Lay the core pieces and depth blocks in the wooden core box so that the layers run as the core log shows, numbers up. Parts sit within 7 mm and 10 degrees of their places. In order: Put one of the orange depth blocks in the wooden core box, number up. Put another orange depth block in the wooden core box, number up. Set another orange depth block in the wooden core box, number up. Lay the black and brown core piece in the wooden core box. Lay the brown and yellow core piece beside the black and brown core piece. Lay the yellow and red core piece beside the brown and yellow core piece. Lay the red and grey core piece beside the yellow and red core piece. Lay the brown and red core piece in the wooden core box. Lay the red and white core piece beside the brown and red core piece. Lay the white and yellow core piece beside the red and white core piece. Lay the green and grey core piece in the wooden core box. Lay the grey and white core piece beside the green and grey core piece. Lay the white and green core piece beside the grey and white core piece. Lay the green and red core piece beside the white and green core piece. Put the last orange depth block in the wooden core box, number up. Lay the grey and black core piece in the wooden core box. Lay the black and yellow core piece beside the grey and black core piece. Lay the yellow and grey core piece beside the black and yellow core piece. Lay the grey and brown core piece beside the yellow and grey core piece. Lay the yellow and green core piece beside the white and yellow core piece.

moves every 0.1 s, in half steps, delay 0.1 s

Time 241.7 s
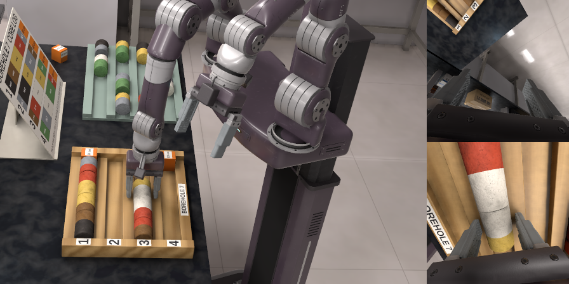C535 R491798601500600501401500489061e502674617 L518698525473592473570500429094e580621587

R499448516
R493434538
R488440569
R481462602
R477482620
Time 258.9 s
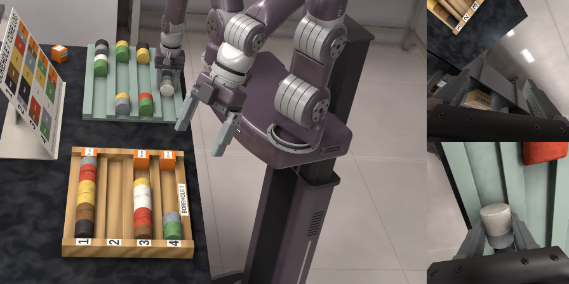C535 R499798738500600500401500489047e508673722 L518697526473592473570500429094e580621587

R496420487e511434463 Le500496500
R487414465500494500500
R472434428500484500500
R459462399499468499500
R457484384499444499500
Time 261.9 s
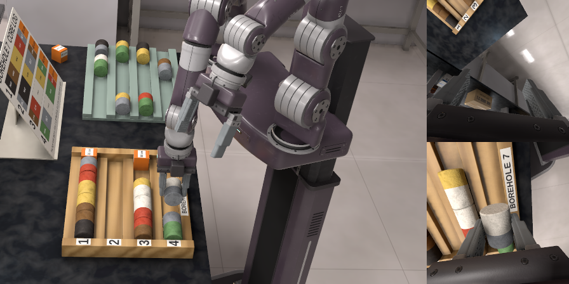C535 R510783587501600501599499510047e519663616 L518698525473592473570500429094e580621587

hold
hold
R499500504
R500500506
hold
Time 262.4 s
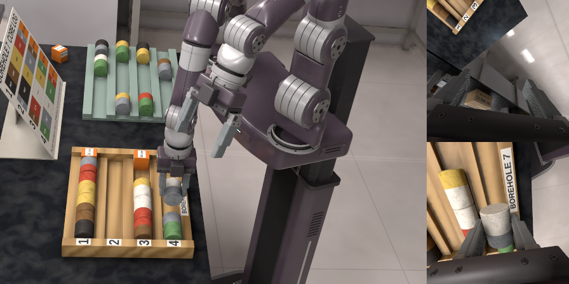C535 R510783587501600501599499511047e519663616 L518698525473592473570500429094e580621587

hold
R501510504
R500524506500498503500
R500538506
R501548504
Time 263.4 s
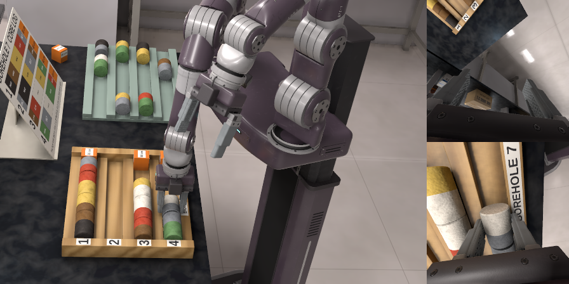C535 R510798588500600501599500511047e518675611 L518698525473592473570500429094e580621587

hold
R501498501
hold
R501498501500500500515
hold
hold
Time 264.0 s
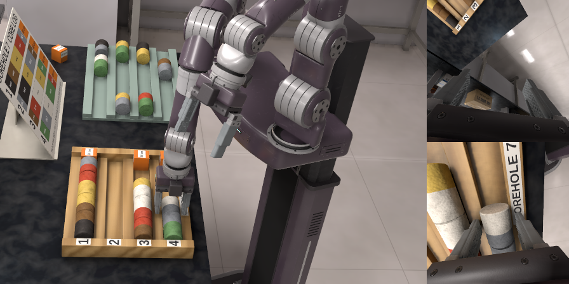C535 R510798587499600501599500511062e518675610 L518698525473592473570500429094e580621587

hold
R500496503
R500480503
R499460507
R492442526499502499500
R482434550499506499500
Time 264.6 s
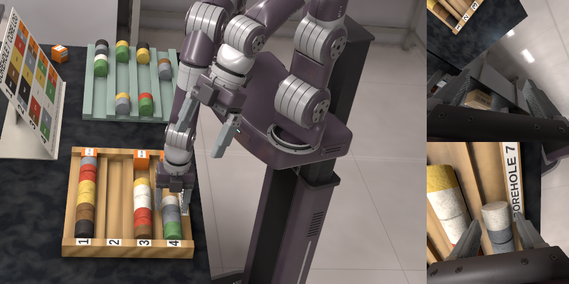C535 R510794587499600501599500511062e518672612 L518698525473592473570500429094e580621587

R470450582501516499500
R460474606501528499500
R456490616500544500500
R454498621501558501500
R454500621503566500500
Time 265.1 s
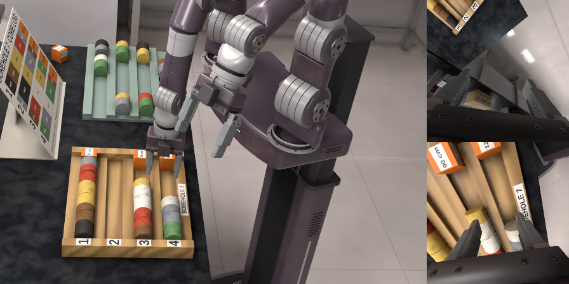C535 R501783609501600499599499490062e511659627 L518698525473592473570500429094e580621587

R457500621503570500500
R457500621503572500500
R456502622501572501500
R457502623501572501500e437498581 Le501500501
R459502622500570500500e427498583 Le501500501
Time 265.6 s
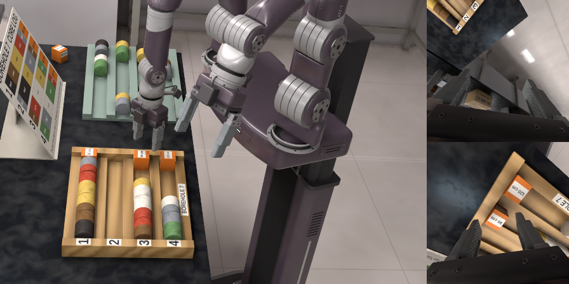C535 R488783641500600500572499431062e499657647 L518698525473592473570500429094e580621587

R460504621500570500500e433500588
R460506618500572500500e447504597 Le499498499
R459502616500572500500e458504599 Le500502500
R459502616500570500500e456502599 Le500504500
R460502618501572501500e449502601 Le501502499
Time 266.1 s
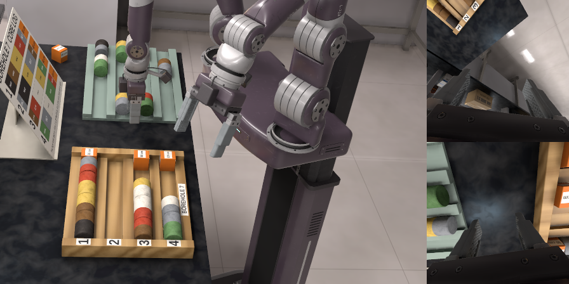C535 R476783673501600500514500401062e486656673 L517698525473592473570500429094e580621587

R460504618501572501500e458504599 Le501500501
R461506616501570501500e484512588
R463504618501572501500e502518578
R460500621503572500500e508520569
R459498619503570500500
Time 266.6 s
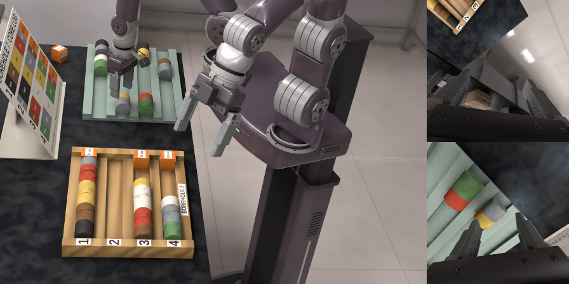C535 R463784704501600498449499414062e479658698 L517697526473592473570500429094e580621587

R459498619503570500500
R457498618503570500500
R457500618503568500500
R457500618503560500500
R459502614503546500500
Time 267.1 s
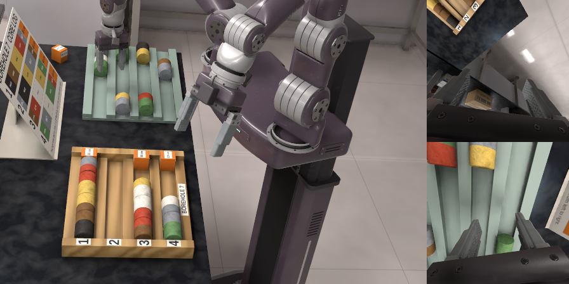C535 R451784736501600499407501463062e481667714 L517697526473592473570500429094e580621587

R461506605503532500500
R472512579501516501500
R483516548503506503500
R492510523
hold
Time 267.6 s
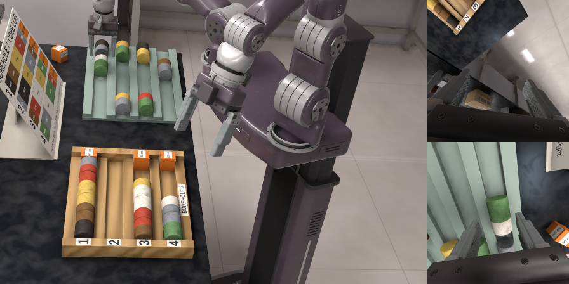C535 R442786760501600499401501489062e480684724 L517697526473592473570500429094e580621587

hold
hold
R503500500500500500500
hold
R501508499
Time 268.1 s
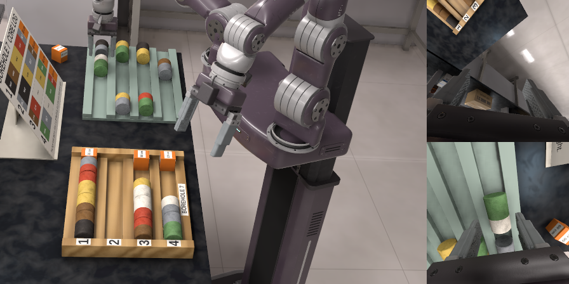C535 R442787761501600500401501489062e480685724 L517697526473592473570500429094e580621587

R501524496
R501538496501500501500
R501548499
R501542499
R501524499
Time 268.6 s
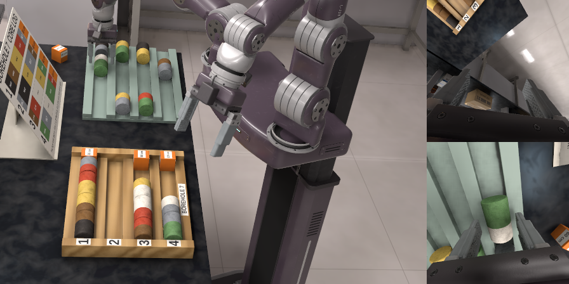C535 R442795761501600500401501489062e480692725 L517697526473592473570500429094e580621587

R501508499
hold
hold
R503498500500500500472
hold
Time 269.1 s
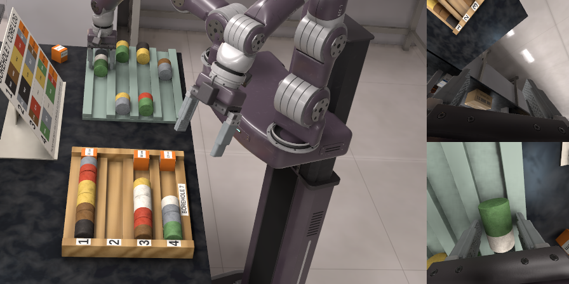C535 R442799761501600500401501489062e479695725 L518697526473592473570500429094e580621587

R501500499
hold
hold
hold
R501480499
R503456497
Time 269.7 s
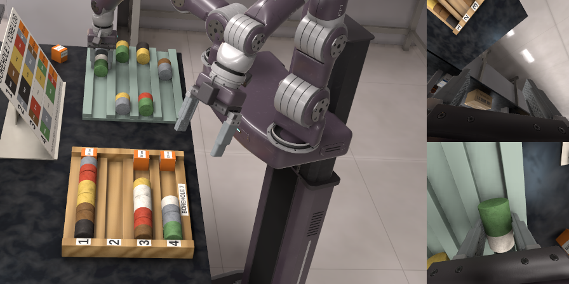C535 R442799761501600500401501489047e479695725 L517697526473592473570500429094e580621587

R504422493
R510404479500498500500
R524418445500490500500
R539448409499480499500
R546472391499460499500
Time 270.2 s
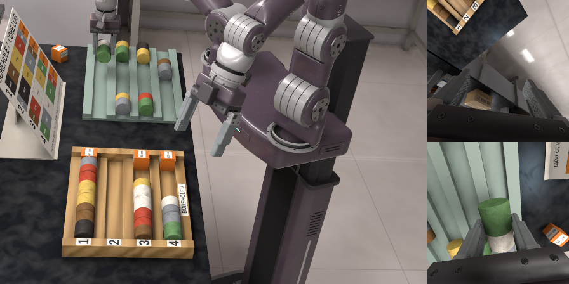C535 R445780753500600501401500483047e482675721 L518697526473592473570500429094e580621587

R548486385499442499500
R550494384499430499500
R551498382499424499500
R551498382499422499500
R550496381499422499500
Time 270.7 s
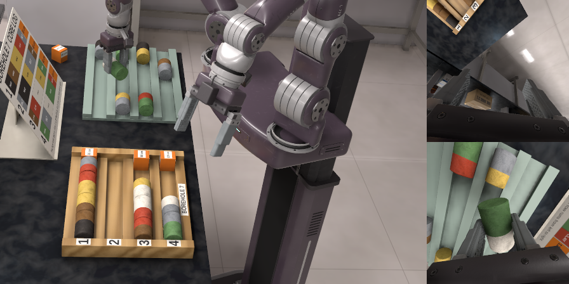C535 R458778721500600501428500430047e484658706 L517697526473592473570499429094e580621587

R550496381499420499500e488474441 Le501500501
R551498382499420499500
R551500382499420499500
R550498381499420499500e509492414 Le499500499
R550496381500420500500e533498404 Le499500499
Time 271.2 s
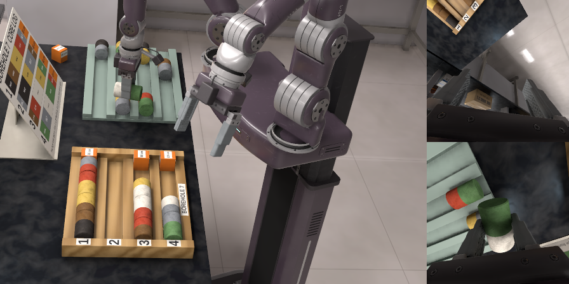C535 R472778690500600500495500400047e482652689 L517697526473592473570499429094e580621587

R553498381500420500500e544500401 Le499500499
R555500381500422500500e540502402 Le499500499
R556500384500422500500e527500404
R556502384499420499500e519500404 Le501502501
R554504385499420499500
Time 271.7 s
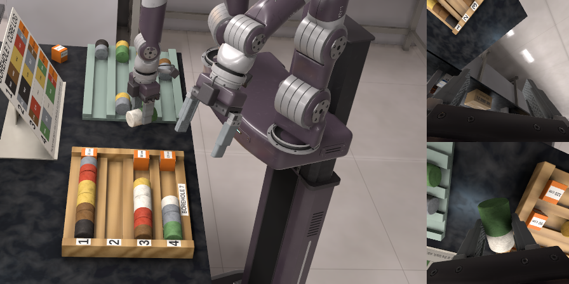C535 R485777657500600501564501423047e496651663 L518698525473592473570500429094e580621587

R554504385499420499500
R554504385499420499500
R554504385497424500500e507500384 Le500498500
R556506386496430499500e510502378 Le499498499
R554512388497444497500e517510380 Le499500499
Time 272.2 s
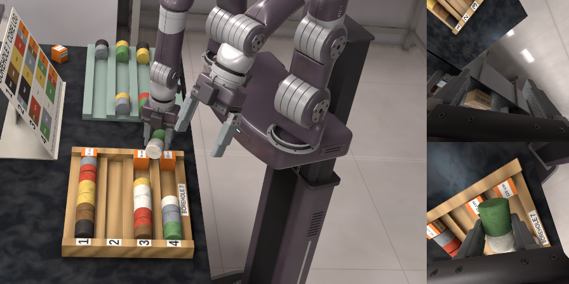C535 R499777626500600502599500486047e506651637 L518697525473592473570500429094e580621587

R549518396499462499500e522518389 Le501500501
R535526428497480500500e516526421
R522530463e509530453
R511518486e504518479
Re501506490
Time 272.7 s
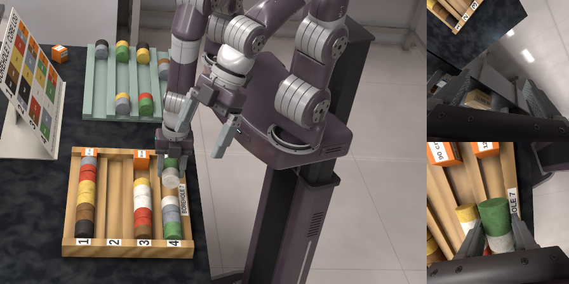C535 R508783605500600501599500510047e511656614 L518698525473592473570500429094e580621587

hold
hold
R501510501e503512503 Le499500499
R503524503e504528504 Le499500499
R501538504e503540503 Le499500501
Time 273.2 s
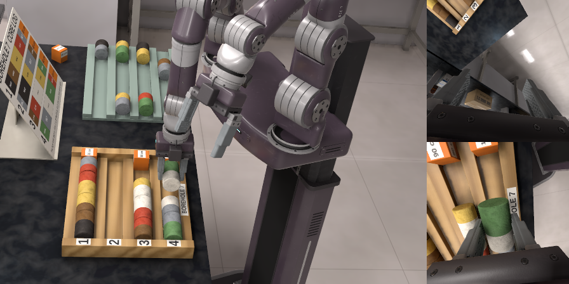C535 R508786605500600501599500510047e512658613 L518698525473592473570500429094e580621587

R501546504e501548501 Le499500501
R501544501e501546501 Le499500499
R501536501e503538503 Le499500499
R501522499
R501510493
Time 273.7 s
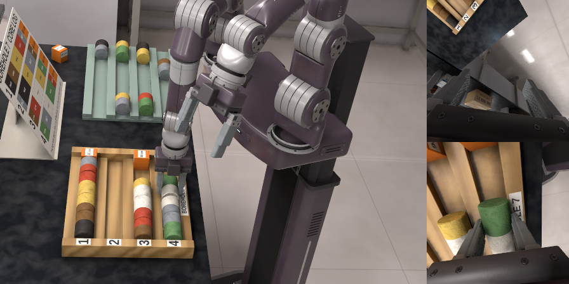C535 R508798605500600501599500510047e512670613 L518698525473592473570500429094e580621587

hold
hold
R500498500500498500500
hold
hold
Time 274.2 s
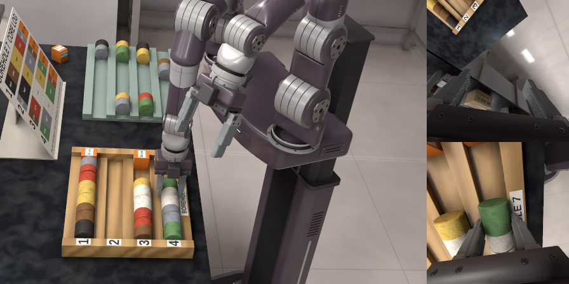C535 R508798604500600501599500511047e512672613 L518698525473592473570500429094e580621587

R501500501500500500514
hold
hold
hold
R500494503
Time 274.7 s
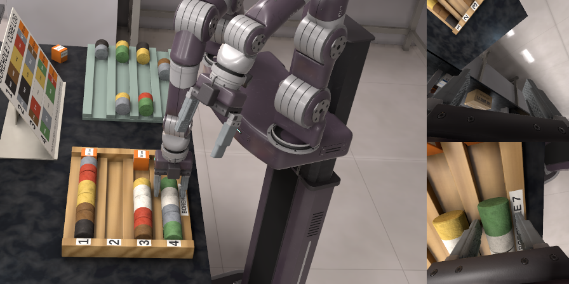C535 R509799604500600501599500511061e512672612 L518698525473592473570500429094e580621587

R500478503
R497460506500502500500
R479442513500512500500e482442510 Le501500499
R455434526500526500500e458434517 Le501500501
R425450545500548500500e438454540
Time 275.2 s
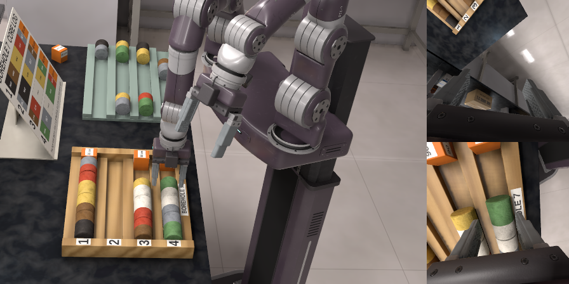C535 R505788606500600500600500505061e511664614 L518697525473592473570500429094e580621587

R404474560500570500500
R399488569500582500500
R400494576500586500500
R406496584500588500500
R415498593500588500500
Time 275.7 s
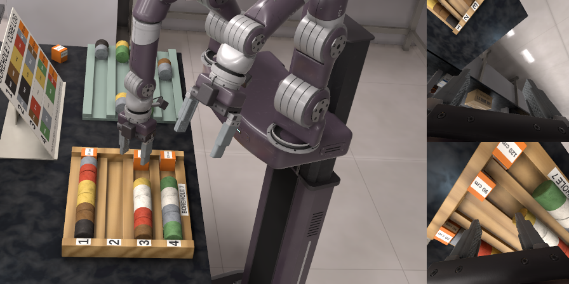C535 R480783623500600500579500439061e491657629 L517698525473592473570500429094e580621587

R429498604500586500500
R440498612501586501500
R459500619501588501500
R476500625501588501500
R496500627501588501500
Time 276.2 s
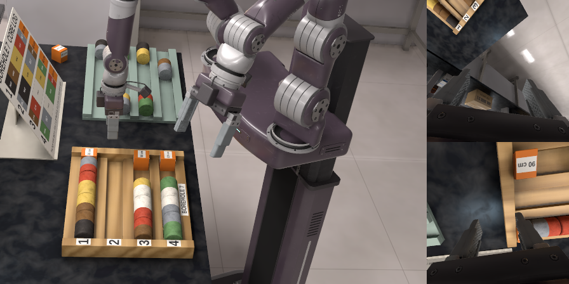C535 R463783651501600499509499400061e478657653 L517698525473592473570500429094e580621587

R512500627503586500500
R529500624503586500500
R544502618501588499500
R555502613501588501500e532500596 Le500502500
R563502607501586501500e545502592 Le501502499
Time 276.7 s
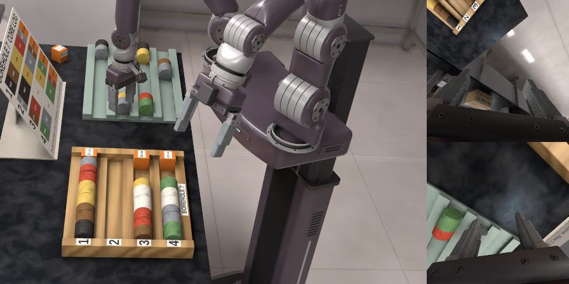C535 R468783684501600499433500426061e477656680 L517697525473592473570500429094e580621587

R569506598500586500500e546506587 Le501500501
R570510588500580500500
R557516565501560499500
R537518539504536499500
R520512517504518499500
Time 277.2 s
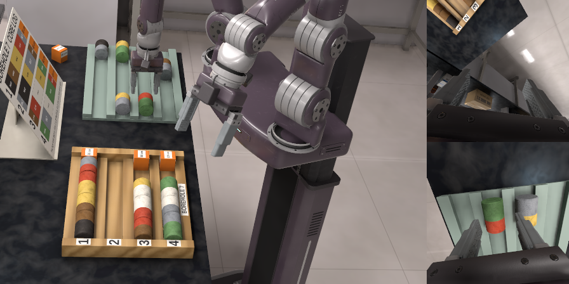C535 R483785707500600498401500484061e492658701 L518697526473592473570500429094e580621587

R509504503501506499500
hold
hold
hold
hold
R503500497
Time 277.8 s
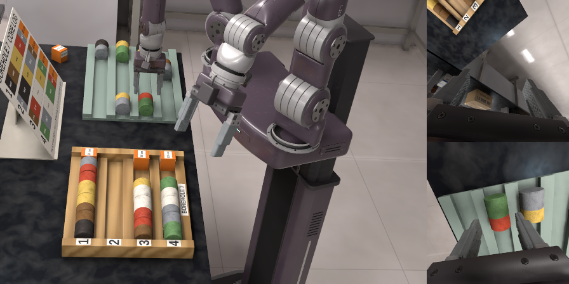C535 R484786709500600500401500489061e491659704 L518697525473592473570500429094e580621587

hold
hold
hold
R500516497
R500536497
R499548499
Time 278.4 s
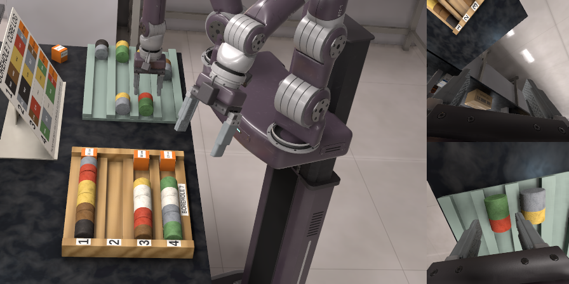C535 R484788708501600500401500489061e491661703 L518697525473592473570500429094e580621587

R500548500
R501534499
R501514499
R500502500501498501500
hold
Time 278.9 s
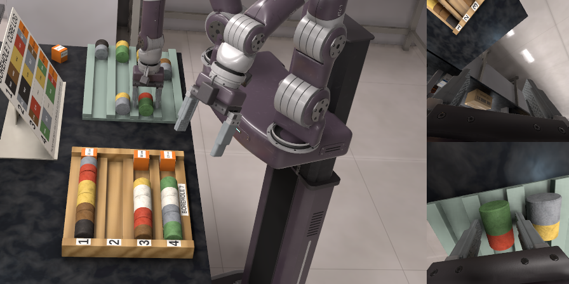C535 R484798708501600499401501489061e491671703 L517697526473592473570500429094e580621587

hold
R500498500500500500472
hold
R501500499
hold
